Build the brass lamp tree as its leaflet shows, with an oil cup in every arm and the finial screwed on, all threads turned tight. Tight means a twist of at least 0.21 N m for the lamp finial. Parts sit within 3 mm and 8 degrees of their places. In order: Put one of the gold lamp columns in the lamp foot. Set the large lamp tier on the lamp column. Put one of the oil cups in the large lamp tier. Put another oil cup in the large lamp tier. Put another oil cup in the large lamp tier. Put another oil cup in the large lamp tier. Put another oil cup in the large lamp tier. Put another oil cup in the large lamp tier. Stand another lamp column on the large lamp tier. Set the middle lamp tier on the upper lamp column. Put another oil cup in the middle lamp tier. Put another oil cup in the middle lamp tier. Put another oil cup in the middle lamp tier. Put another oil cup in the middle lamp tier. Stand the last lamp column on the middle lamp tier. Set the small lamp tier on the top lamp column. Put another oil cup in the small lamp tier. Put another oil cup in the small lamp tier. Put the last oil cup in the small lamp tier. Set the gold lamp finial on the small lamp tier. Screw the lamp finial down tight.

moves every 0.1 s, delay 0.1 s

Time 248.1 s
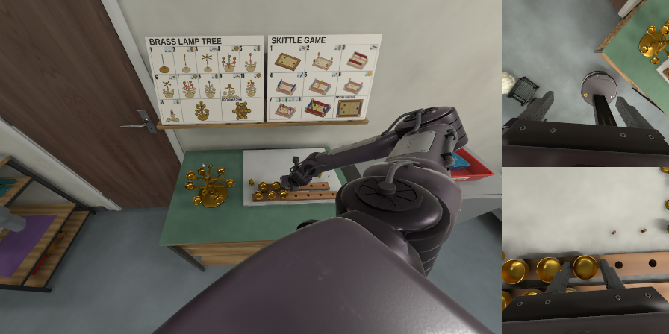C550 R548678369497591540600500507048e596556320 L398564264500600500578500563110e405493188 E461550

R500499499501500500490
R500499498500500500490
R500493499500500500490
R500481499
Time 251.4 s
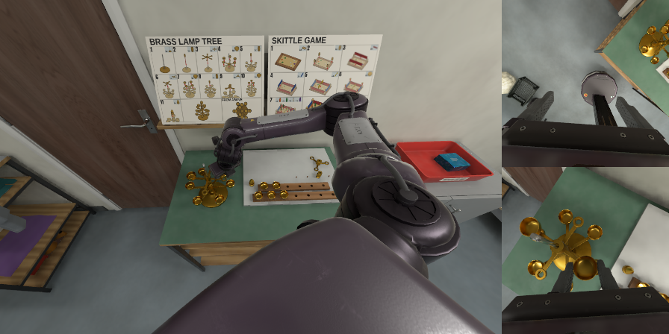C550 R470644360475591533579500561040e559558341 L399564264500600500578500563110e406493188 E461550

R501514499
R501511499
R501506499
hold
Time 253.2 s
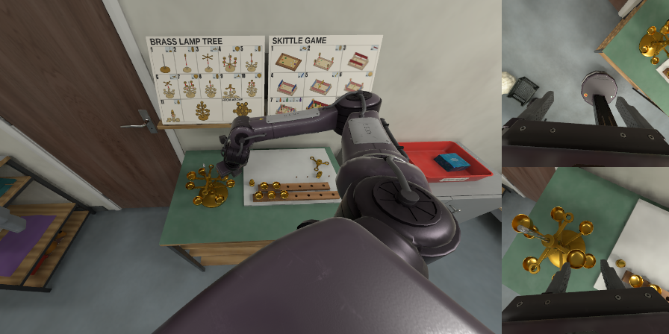C550 R479641359477591534582500557052e568556338 L399564264500600500578500563110e406493188 E461550

R553521496500511500500
R551523496500512500500
R550524496500512500500
R549525495500512500500
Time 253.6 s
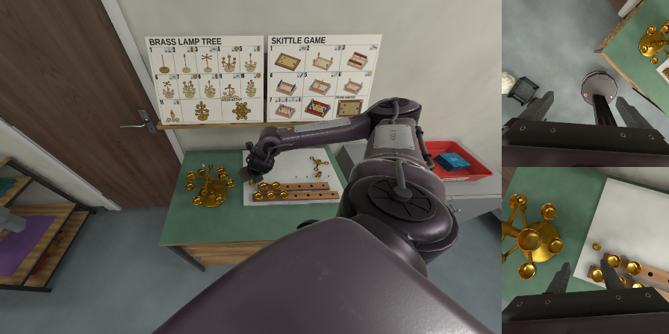C550 R504650357483591538592500540052e587556327 L398564264500600500578500563110e405493188 E461550

R549526495500512500500
R549525495500511500500
R548525495500510500500
R545524496500509500500
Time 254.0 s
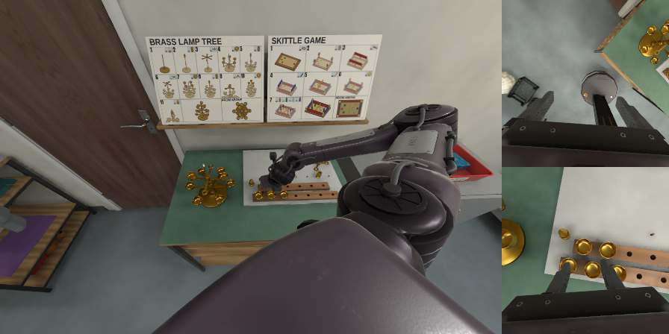C550 R523661356490591539597500525052e595555320 L398564264500600500578500563110e405493188 E461550

R536518497501506500500
R525511497501504500500
R513505497
hold
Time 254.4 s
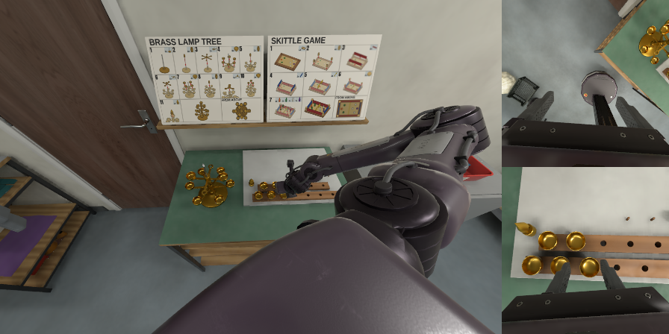C550 R539669355494591541599500515052e600552315 L398564264500600500578500563110e405493189 E461550

hold
hold
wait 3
R499499499
hold
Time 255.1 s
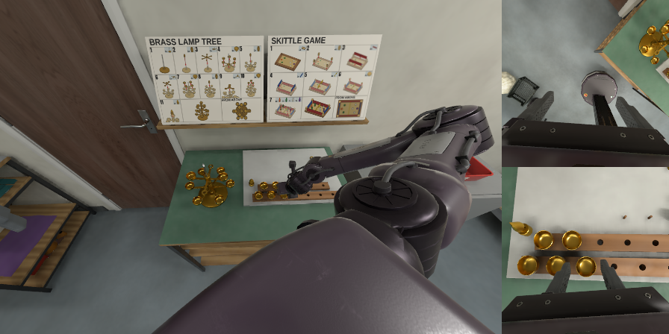C550 R540670355494591541599500514052e600552315 L398564264500600500578500563110e405493189 E461550

hold
hold
R500508498
R500517498
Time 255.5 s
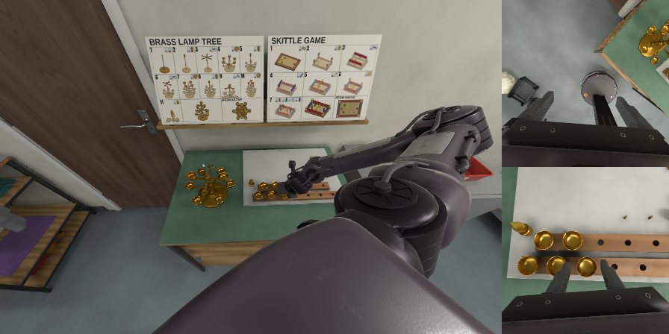C550 R540670355494591541599500514052e600552315 L398564264500600500578500563110e405493189 E461550

R500519498
R501516499
R501509498
hold
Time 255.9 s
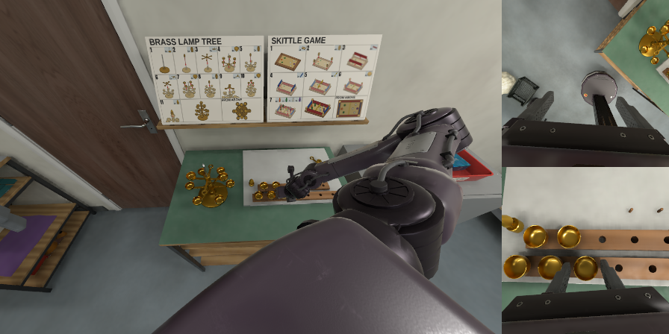C550 R540678355494591541599500514052e596556319 L398564264500600500578500563110e405493188 E461550

hold
hold
hold
R500499500500500500460
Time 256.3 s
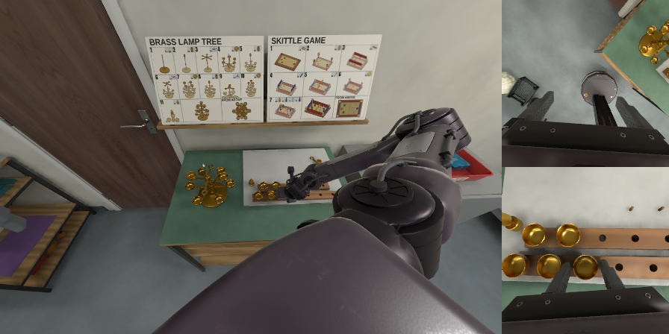C550 R540678355494591541599500514052e596556319 L398564264500600500578500563110e405493189 E461550

R500499500500500500460
R500499499500500500460
hold
R500499498500500500460
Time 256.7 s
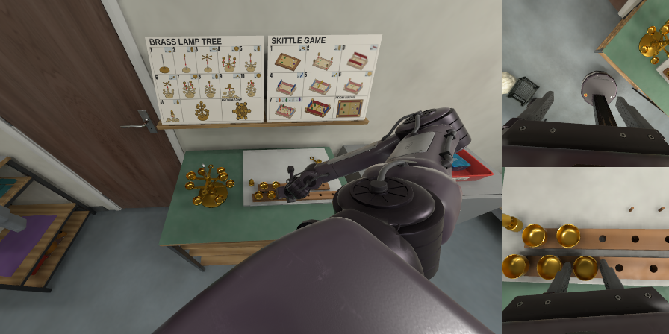C550 R540678355494591541599500514043e596556319 L398564264500600500578500563110e405493188 E461550

R500499499500500500490
R500493499500500500490
R500481499500500500490
R492472497500499500500
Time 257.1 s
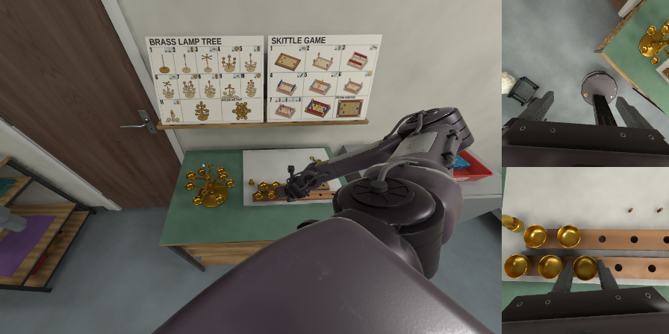C550 R540676355494591540599500514040e597556318 L398564264500600500578500563110e405493188 E461550

R478467495500495500500
R465468494500492500500
R457472494500491499500
R452475494501489499500
